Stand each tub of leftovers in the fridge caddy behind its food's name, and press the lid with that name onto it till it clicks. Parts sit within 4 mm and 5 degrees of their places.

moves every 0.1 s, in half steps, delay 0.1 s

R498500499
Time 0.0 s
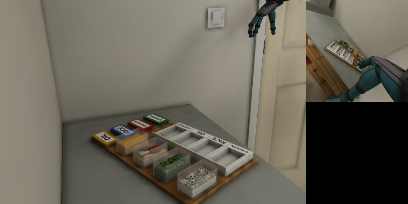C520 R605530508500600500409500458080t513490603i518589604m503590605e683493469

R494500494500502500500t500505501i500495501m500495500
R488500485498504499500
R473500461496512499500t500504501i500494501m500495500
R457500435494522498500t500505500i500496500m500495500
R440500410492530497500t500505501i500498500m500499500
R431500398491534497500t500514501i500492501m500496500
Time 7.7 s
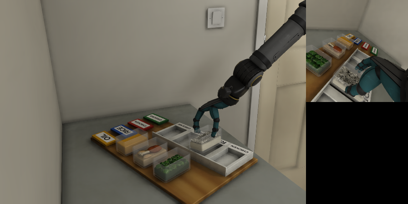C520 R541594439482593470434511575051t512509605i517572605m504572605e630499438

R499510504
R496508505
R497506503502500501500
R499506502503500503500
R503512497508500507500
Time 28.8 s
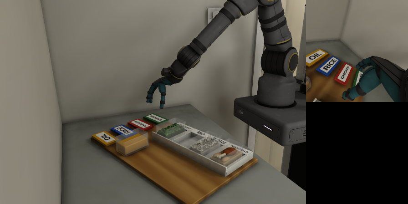C520 R503586487473595481444500583070t513498604i518581605m504581605e593493483

R484500471500498500500
R467500436500494500500
R449500402499490502500
R434500376499488502500
R429500366499486502500
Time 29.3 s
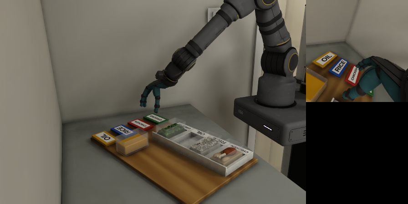C520 R496586474474595480441500580070t513498604i518581605m504581605e589496479

R437502375497488501500
R447506395497488501500
R466516432
R480526466
R493522489
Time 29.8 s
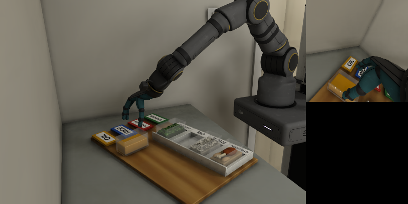C520 R484588451475594478434501575070t513498604i518581605m504581605e579506470

R496514499
R500504500499500502500
hold
hold
hold
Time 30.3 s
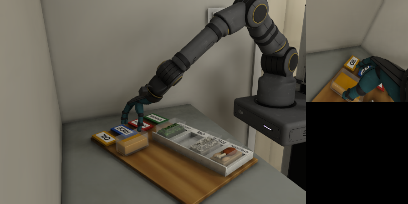C520 R484590450474594478434500575070t513498604i518581605m504581605e578508468

R499504504
R498512506
R498528506
R499542504t500503500i500497500m500497500
R499550504t500509500i500491500m500492500
R499546502t500503500i500499500m500499500
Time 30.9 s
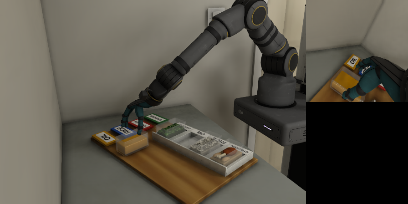C520 R484595450475594478434500575068t513499604i518580605m504580605e577510467

R499530502t500510501i499494501m500497500
R500514500t500502500i500497500m500498500
Rt500503500m500495500
Rt500497500i500503500m500495500
Rt500501500i500499500m500499500
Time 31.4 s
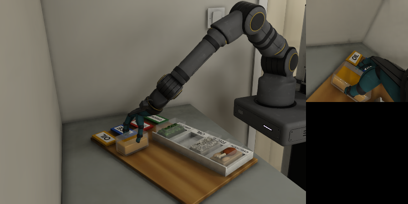C520 R484601450474594477434500575054t513506605i518573606m504574605e575513465

Rt501514499i499490500m500496499
Rt502527495i499481498m500492498
R499498502t502532493i499479497m500489498
R499490502t502529494i500481498
R499474502t501527494i500481497m500488498
R499444502t501523496i500484498m500490499
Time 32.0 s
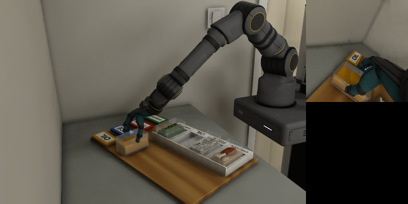C520 R484601450474594478434500575050t513509605i517571606m504572605e575513465

R504420501t501518497i500487498m500493499
R520414503498500499500t501515498i500491499m500495499
R545428505t501512499i500493500m500496500
R585456510495500496500t501510500i500495500
R622478514494500494500t501508500m500496500
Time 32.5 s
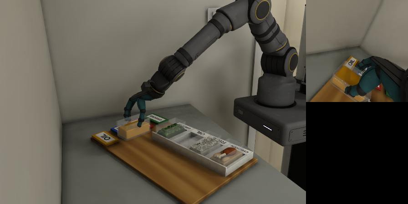C520 R487586451474594477434501575051t512508604i518571605m504572605e581504470

R647494516492500491500t501510500i500493500
R655498517492500491500t501516498i500490499m500494499
R647502514492500491500t501520498i500488499m500493499
R628506514494500494500t501521497m500492499
R587518511496500494500t501519498m500493499
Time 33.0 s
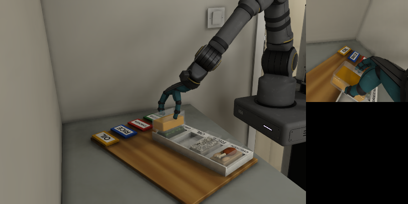C520 R517583453479593472434508575051t513508605i518571605m504572605e600491480

R549532506t501518498
R518546502t501517498i499490499
R504550499m500494499
R499540502t501516498
R499524502
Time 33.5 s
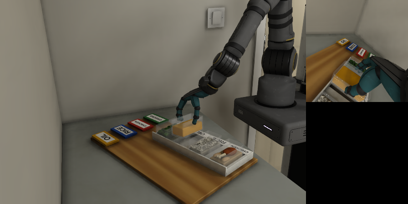C520 R529591454481593470434511575051t513508605i517571605m504571605e603490482

R499510502
Ri500491499
R499500502t501515499i500491500
hold
Rm500495499
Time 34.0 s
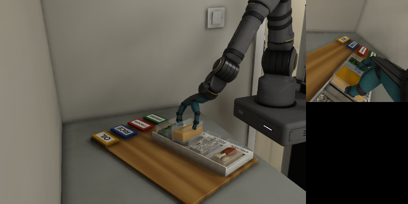C520 R529594454481593470434511575051t513508604i517571605m504571605e602491480

Rm500494499
R494500498501500496500t501517498i500490499
R491500495504500495500t501518498i500489499
R493504496
R496508499i500490499
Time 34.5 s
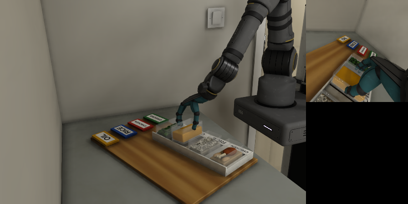C520 R529594454482594471435511575051t513508605i518571605m503571605e601491479

R497510503
R496508505t501517498
hold
R499506502503500503500
R503510499508500507500t501516498i500491499
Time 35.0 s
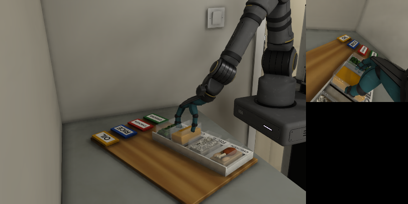C520 R528596454483594471435511575051t513508605i518571605m503571605e600492478

R506516496511500510500t500512499i500493499m500496499e492510480
R506518494511500510500t500504500i500498500m500499500
R504518495508500507500t500499500i500501500m500501500
Rt500499500i500501500m500501500
Rt500499500i500502500m500502500
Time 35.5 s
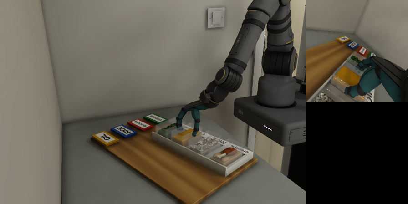C520 R529599453477595478434501575053t512506604i518572605m504572605e599494474

Rt500498500i500503500m500503500
Rt500497500i500503500m500504500
Rm500504500
Rm500504500
R499498502
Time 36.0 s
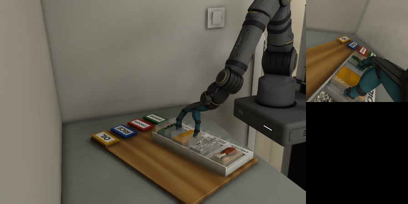C520 R529600453477595479434501575059t512503604i518575605m504575605e599494473

R499488502m499504500
R499476502
R497458503501498498500
R489448507503492497500t500497500i500503500m500503500
R470458513507478492500t500496500i500504500m501501500
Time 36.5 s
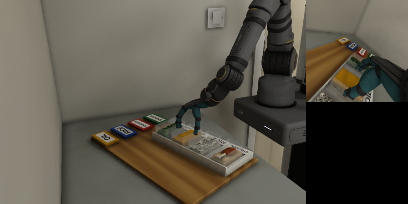C520 R529596453477595479434501575062t512502604i518576605m503579605e600493476

R451476521511464485500
R433492528511452479500
R426496532513446475500
R421498534512442472500
R418498536512440472500t501501500
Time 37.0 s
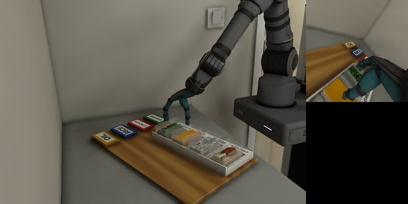C520 R519591458494598482417505555069t512498604i518579605m504580605e598492481

R418500536508438477500
R421500534504438482500
R423498535500438487500
R425498536498438493500
R426500536496438501500
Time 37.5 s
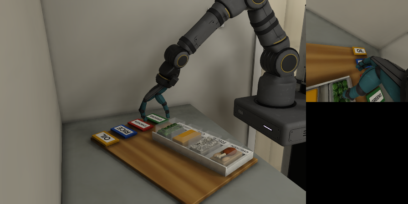C520 R502591466518598491403519513068t513499604i518579605m504580605e582497489

R427500534495438509500
R427500534494438517500
R429500535495438521500
R429510535499438523500
R432522534501442523500
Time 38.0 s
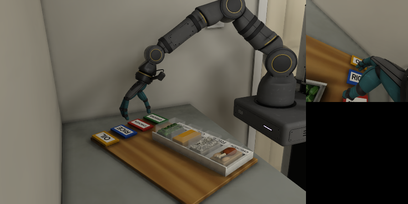C520 R486591474514599496407512466068t513499604i518579605m504580605e570507505

R439540530501450522500
R451552526501460517500
R471552516501474511500
R487544506
R496528501
